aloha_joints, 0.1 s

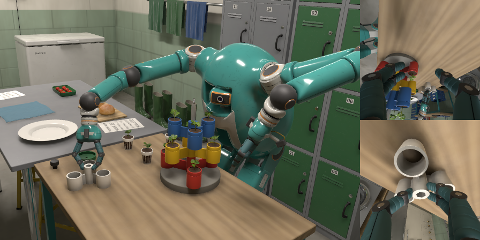R joints 95 38 -66 55 89 -62 -111, 694 -73 67, 23 35 -91, -82 57 2, 24, tips 0 -20 145, 12 21 147, -12 21 146. L joints 80 124 -69 124 -51 53 35, 379 365 201, 18 -40 -90, 91 42 0, 61, tips 0 40 146, 12 -39 147, -12 -39 147. Torso joints 408. Base. Camera 1118 1011 675, -57 -74 -35, -80 60 3
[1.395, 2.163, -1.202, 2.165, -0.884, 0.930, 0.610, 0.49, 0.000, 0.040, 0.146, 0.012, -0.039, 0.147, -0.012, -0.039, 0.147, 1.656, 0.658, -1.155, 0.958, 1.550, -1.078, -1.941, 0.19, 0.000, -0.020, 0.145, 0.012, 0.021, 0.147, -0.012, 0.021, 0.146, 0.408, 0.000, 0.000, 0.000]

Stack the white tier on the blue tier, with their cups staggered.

[1.395, 2.163, -1.202, 2.165, -0.884, 0.930, 0.609, 0.49, 0.000, 0.041, 0.146, 0.012, -0.039, 0.147, -0.012, -0.040, 0.147, 1.678, 0.678, -1.144, 0.992, 1.551, -1.108, -1.915, 0.07, 0.000, -0.008, 0.141, 0.012, 0.011, 0.144, -0.012, 0.013, 0.144, 0.408, 0.000, 0.000, 0.000]
